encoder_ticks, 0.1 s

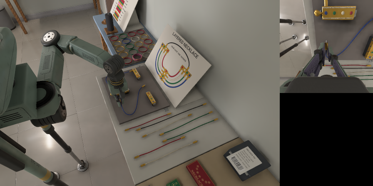R joints -83 102 76 138 71 89 32, 527 56 876, 0 -2 -100, 100 3 0, 7. Torso joints 608. Base. Camera 441 -496 1593, 21 61 -77, 94 -35 -2
1099,3211,2914,3621,2852,3059,2413,7,608,0,0,2048

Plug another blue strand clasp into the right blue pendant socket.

1051,3185,2951,3623,2896,3056,2466,0,609,0,0,2048
